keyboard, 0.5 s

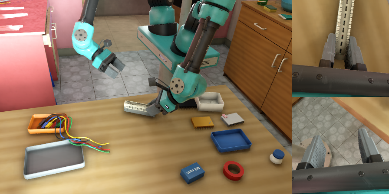R -88 570 935, 82 48 -31, -36 0 -93, 60. L 59 606 729, -68 72 15, 22 0 97, 20. Camera 639, 4 60 80, 100 -6 0

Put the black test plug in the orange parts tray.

L> a21 s13 q13 x20
